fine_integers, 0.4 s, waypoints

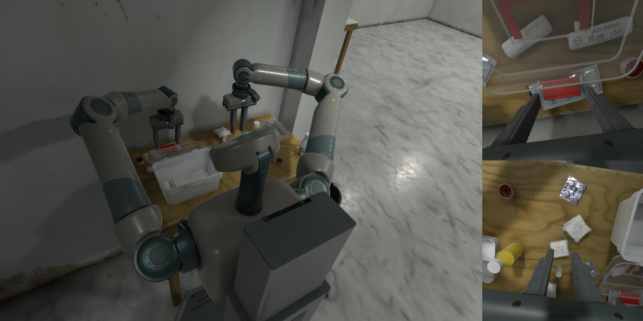R 518 -248 166, 0 0 -100, 1 100 0, 31. L 695 0 46, 17 0 -98, 1 100 0, 80. Base. Camera -324 303 903, 61 -43 -67, -51 -86 9
51848,-24841,16648,216,31406,-17,3139,69457,-8,4564,145,29681,46,8045,0,0,0

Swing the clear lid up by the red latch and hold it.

51812,-24853,16655,218,31405,-12,3139,69732,-9,2735,158,29662,41,8045,-20,-17,-1
